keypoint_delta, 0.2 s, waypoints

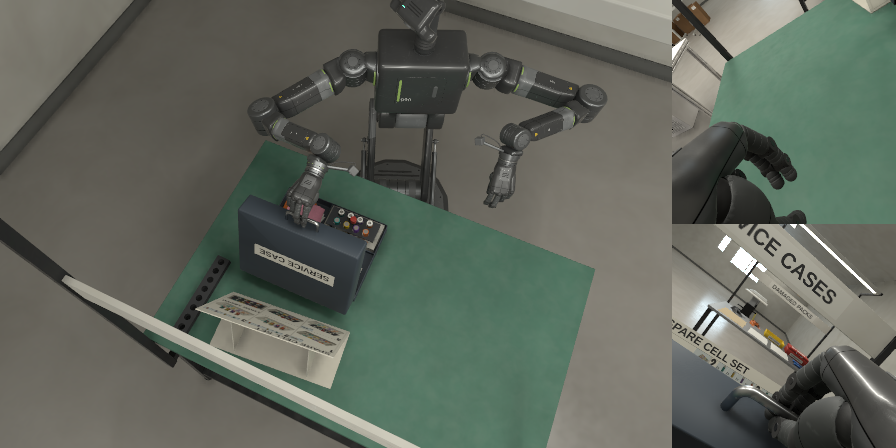R -113 1402 706, -24 82 -52, -34 -58 -74, 0, tips 16 43 123, 24 50 125, 5 47 124, -10 43 56, -22 42 51. L 485 1562 874, -7 100 -1, 18 2 98, 27, tips 15 -26 124, 23 -67 125, 6 -68 125, -10 -41 66, -22 -39 59. Base. Camera 2564, -1 90 45, 100 1 0

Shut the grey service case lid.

R512505524498500499495494493t501514494i498493497m500494496r500500500l501499501 L501500501499500500500499500t500501500i500500500m500499500r500500500l500500499 B500500500
